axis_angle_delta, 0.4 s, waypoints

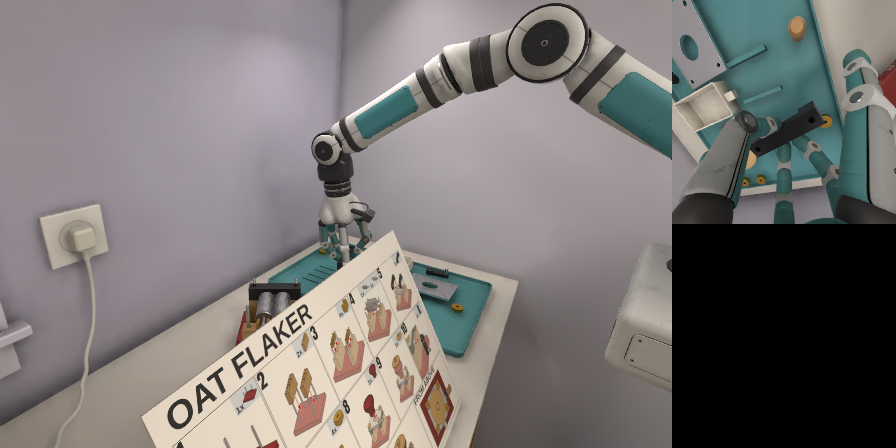R 675 114 884, -11 -13 -99, 89 42 -16, 20, tips 0 -19 147, 97 -31 141, 10 15 147, -10 15 146, -97 -31 141. Base. Camera 166 722 1259, 62 -70 -36, -73 -68 4

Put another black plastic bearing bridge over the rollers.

position: -1.6 5.7 6.3; rotation: 0.12 -0.02 0.99 31.0; gripper: 0.5; thumb: 0.0 1.1 -0.5; index: -0.8 0.3 0.3; middle: -0.4 -1.0 -0.5; ring: 0.3 -0.8 -0.4; little: 0.8 0.2 0.3
base: 0.0 0.0 0.0
